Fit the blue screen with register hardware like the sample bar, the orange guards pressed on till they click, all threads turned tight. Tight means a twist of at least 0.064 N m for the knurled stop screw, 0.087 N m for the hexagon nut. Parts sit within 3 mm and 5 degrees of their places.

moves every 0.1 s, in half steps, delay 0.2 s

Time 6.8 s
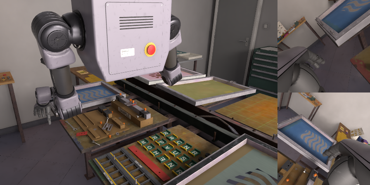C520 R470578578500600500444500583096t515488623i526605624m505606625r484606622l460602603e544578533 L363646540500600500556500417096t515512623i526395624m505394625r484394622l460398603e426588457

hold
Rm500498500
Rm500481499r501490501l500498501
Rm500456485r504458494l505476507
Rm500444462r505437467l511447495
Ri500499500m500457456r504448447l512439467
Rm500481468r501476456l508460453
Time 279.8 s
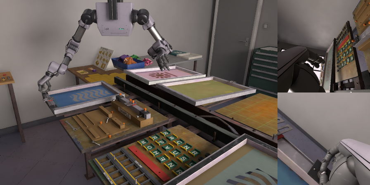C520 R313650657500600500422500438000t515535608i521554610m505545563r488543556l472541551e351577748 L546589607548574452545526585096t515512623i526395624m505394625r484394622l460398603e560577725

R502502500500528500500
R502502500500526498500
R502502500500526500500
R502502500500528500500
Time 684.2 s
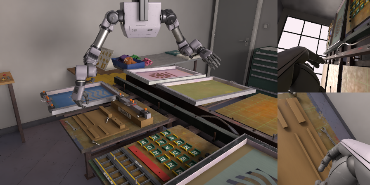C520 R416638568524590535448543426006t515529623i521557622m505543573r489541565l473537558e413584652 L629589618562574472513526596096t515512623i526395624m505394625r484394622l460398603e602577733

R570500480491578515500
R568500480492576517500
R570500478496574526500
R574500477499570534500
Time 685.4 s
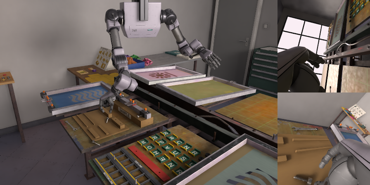C520 R450641556500600500404500527016t515525625i522568625m505543574r489540566l473537560e468582629 L629589618561574472513526596096t515512623i526395624m505394625r484394622l460398603e602577733

hold
R498502500
R498520500500504500500
R500538500500508500500
R500546498500508500500
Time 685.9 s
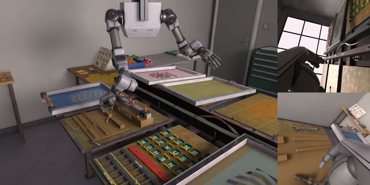C520 R450642556500600500404500527016t515525625i522568625m505543574r489540566l473537560e468583629 L629589618561574472513526596096t515512623i526395624m505394625r484394622l460398603e602577733

R500546498
R500538500500502500500
R500528502
R500514500
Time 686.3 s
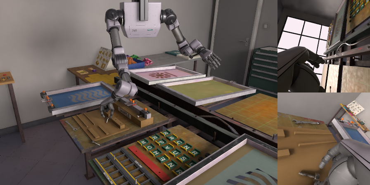C520 R450651556500600500405500532016t515525625i522568625m505543574r489540566l473537560e468580626 L629589618561574472513526596096t515512623i526395624m505394625r484394622l460398603e602577733

hold
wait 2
Rt500505500i500497500
Rt500507500i500496500
Ri500496500
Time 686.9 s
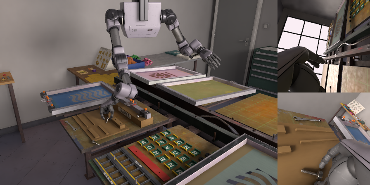C520 R450654556500600500405500532016t515525625i522568625m505543574r489540566l473537560e468579624 L629589618561574472513526596096t515512623i526395624m505394625r484394622l460398603e602577733

Rt500506499i500495500
Rt500506499i500496500
Rt500505500i500495500
Rt500499500i500499500
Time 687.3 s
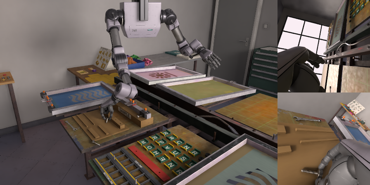C520 R450654556500600500405500532006t515532624i522563626m505543574r489540566l473537560e468579624 L629589618561574472513526596096t515512623i526395624m505394625r484394622l460398603e602577733

Rt501503498i500495498m500500499r500501499l500500499
Rt501507497i499492497m500500497r500500497l500500497
Rt501508497
R500496500t501508498m500500497r500500497
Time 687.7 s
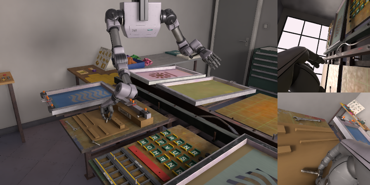C520 R450654556500600500405500532004t515533624i522561625m505543574r489540565l473537559e468579624 L629589618561574472513526596096t515512623i526395624m505394625r484394622l460398603e602577733

R500488500m500500497r500500497l500500498
R500482500m500500497l500500498
R500478498m500500497r500500497l500500498
R500470500m500500497r500501497l500500498
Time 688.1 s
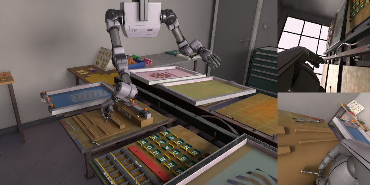C520 R450652556500600500405500532003t515534624i522561625m505543570r489540561l473537556e468580625 L629589618561574472513526596096t515512623i526395624m505394625r484394622l460398603e602577733

R500458500
R500454500m500500497r500501498l500501498
R500458500
R500470500m500500497r500501498l500501498
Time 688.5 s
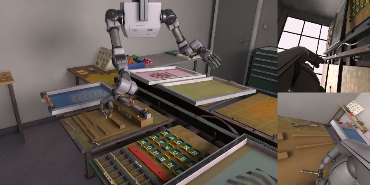C520 R450645556500600500405500532003t515534624i522561625m505543567r488541558l473537554e468581627 L629589618561574472513526596096t515512623i526395624m505394625r484394622l460398603e602577733

hold
hold
Rm500501499r500501499l500501499
hold
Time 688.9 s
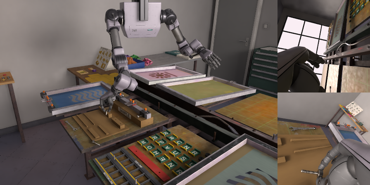C520 R450640556500600500405500532003t515534624i522561625m505543563r488542556l473539551e468582628 L629589618561574472513526596096t515512623i526395624m505394625r484394622l460398603e602577733

B499498500
B497494500
B493488500
B489481500
B486474500
B482467500
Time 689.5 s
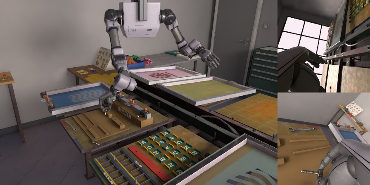C520 R448640556500600500405500532003t515534624i522561625m505544563r488543555l472539551e465582629 L627589618561574472513526596096t515512623i526395624m505394625r484394622l460398603e600577733

B479462500
B476456500
B474452500
B471447500
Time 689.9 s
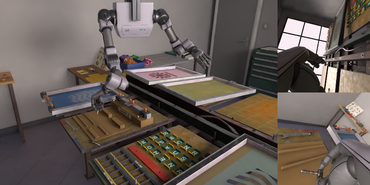C520 R434640560500600500405500532003t515534624i522561625m505544563r488543555l472539551e451582632 L613589622561574472513526596096t515512623i526395624m505394625r484394622l460398603e586577737

B469443500
B467440500
B466437500
B465435500
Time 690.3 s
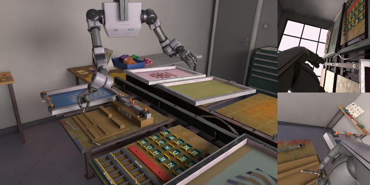C520 R410640566500600500405500532003t515534624i522561625m505544563r488543555l472539551e428582639 L589589628561574472513526596096t515512623i526395624m505394625r484394622l460398603e562577743

B464434500
B463433500
B463432500
B465435500
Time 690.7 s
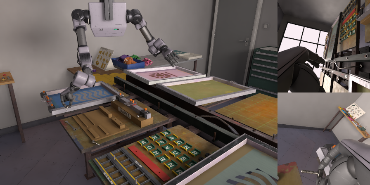C520 R381640574500600500405500532003t515534624i522561625m505544563r488543555l472539551e399582646 L560589636561574472513526596096t515512623i526395624m505394625r484394622l460398603e533577751

B466437500
B466439500
B467441500
B470445500
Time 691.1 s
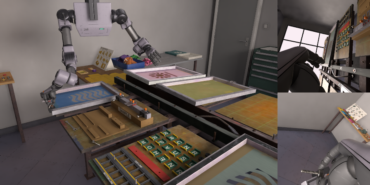C520 R351640581500600500405500532003t515534624i522561625m505544563r488543555l472539551e369582654 L530589643561574472513526596096t515512623i526395624m505394625r484394622l460398603e503577759

B472448500
B475453500
B477458500
B481465500
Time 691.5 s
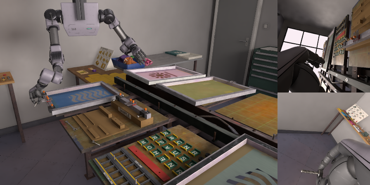C520 R325640588500600500405500532003t515534624i522561625m505544563r488543555l472539551e343582661 L504589650561574472513526596096t515512623i526395624m505394625r484394622l460398603e478577766

B484470500
B487477500
B491483500
R502500500 B494490500
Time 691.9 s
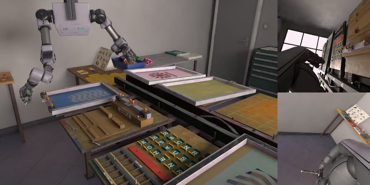C520 R308640593500600500405500532003t515534624i522561625m505544563r488543555l472539551e326582665 L487589655561574472513526596096t515512623i526395624m505394625r484394622l460398603e461577770

hold
hold
hold
hold
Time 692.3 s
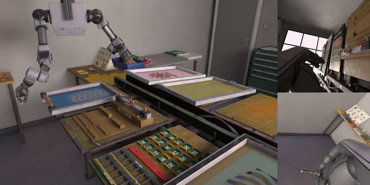C520 R302640594500600500405500532003t515534624i522561625m505544563r488543555l472539551e320582667 L482589656561574472513526596096t515512623i526395624m505394625r484394622l460398603e455577771

hold
hold
R497502512498484498500
R493506528498468496500
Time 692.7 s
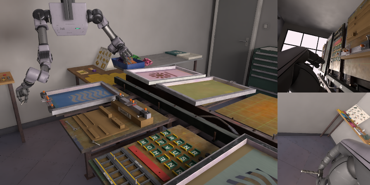C520 R303640594500600500405500532003t515534624i522561625m505544563r488543555l472539551e321582667 L482589656561574472513526596096t515512623i526395624m505394625r484394622l460398603e455577771

R492514547498448496500
R489514555496434496500
R486514563495426493500t502507499i499493498m500501500l500501500
R484514567495422491500
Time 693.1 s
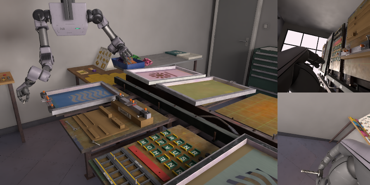C520 R302642600503600500400503506003t515534624i522561625m505544563r488543555l472539551e319588678 L482589656561574472513526596096t515512623i526395624m505394625r484394622l460398603e455577771

R484514567495420491500
R486514565495420493500
R486514567495420493500
R484514565495420491500
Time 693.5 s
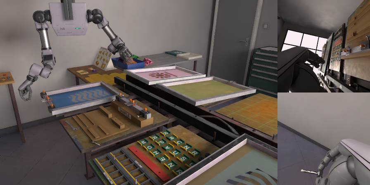C520 R299645614509600499413507452004t515534624i522561625m505545563r488543555l472540551e311596705 L482589656561574472513526596096t515512623i526395624m505394625r484394622l460398603e455577771

R484514565495420491500
R484514565495420491500
R486516563495420491500
R486516563495420489500
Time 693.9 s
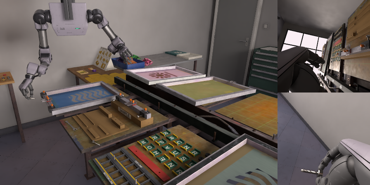C520 R296647627513599502452508412004t515534624i522561625m505545563r488543555l472540551e296594727 L482589656561574472513526596096t515512623i526395624m505394625r484394622l460398603e456577771

R487514557497428492500
R487516549497436492500
R491524533499458494500
R495530516500480496500
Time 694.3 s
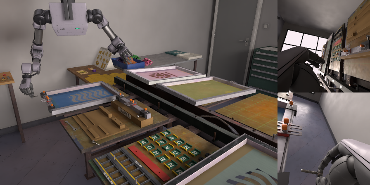C520 R294650640515599507505506400004t515534624i522561625m505545563r488543555l472540551e273586739 L482589656561574472513526596096t515512623i526395624m505394625r484394622l460398603e456577771

R499524506
hold
hold
hold
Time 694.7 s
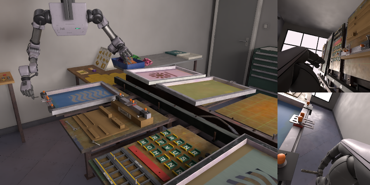C520 R293655644517598509520505402004t515534624i522561625m505545563r488543555l472540551e266582739 L482589656561574472513526596096t515512623i526395624m505394625r484394622l460398603e455577771

hold
hold
R500500498
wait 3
R508498503500494500500
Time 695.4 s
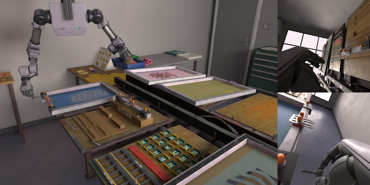C520 R293655643517598509519506402004t515534624i522561625m505545563r488543555l472540551e266582739 L482589656561574472513526596096t515512623i526395624m505394625r484394622l460398603e455577771

R516498505500490500500
R514498505
hold
R500500500
hold
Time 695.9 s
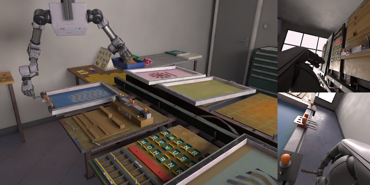C520 R295655644516598510524506403004t515534624i522561625m505545563r488543555l472540551e267583739 L482589656561574472513526596096t515512623i526395624m505394625r484394622l460398603e455577771

hold
R502500500
R504500502
R506500505
R506500505
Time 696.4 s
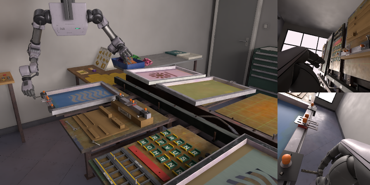C520 R295655644516598510524506403004t515534624i522561625m505545563r488543555l472540551e267583739 L482589656561574472513526596096t515512623i526395624m505394625r484394622l460398603e455577771

R506500505
R506500505
R504500502
hold
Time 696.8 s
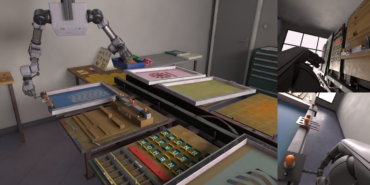C520 R297655645516598510524506403004t515534624i522561625m505545563r488543555l472540551e269583740 L482589656561574472513526596096t515512623i526395624m505394625r484394622l460398603e455577771

hold
Rt501504499i500497499
Rt500501500i500501500
Rt500499500
Ri500501500
Rt500499500i500501500
Rt500499500i500501500
Rt500495500i500505500m500500501r500500501
Rt500494500i500504500m500499505r500498505l500499504
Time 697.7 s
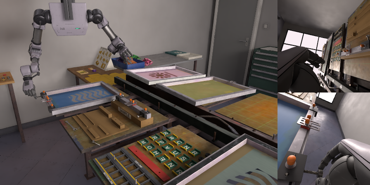C520 R297655645516598510524506403007t515532625i522562625m505545563r488543555l472540551e269583741 L482589656561574472513526596096t515512623i526395624m505394625r484394622l460398603e455577771

Rm500499506r500497506l501497505
Rm500500506r500497507l501498506
Rm500500506r500499506l500499504
Rm500499505l500500504
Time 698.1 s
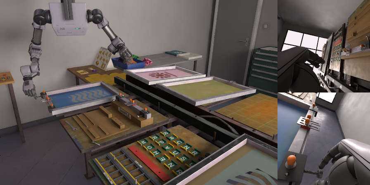C520 R297655645516598510524506403014t514526625i522566625m505544568r489540560l473538555e269583741 L482589656561574472513526596096t515512623i526395624m505394625r484394622l460398603e455577771

R500492500m500499504
R500476500
R500460500r500500501
R500448500
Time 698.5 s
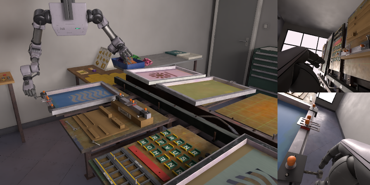C520 R297654645516598510524506403014t514526625i522567625m505544574r489540565l473538559e269583741 L482589656561574472513526596096t515512623i526395624m505394625r484394622l460398603e455577771

R500442500
R500438500
R500444500
R500454500
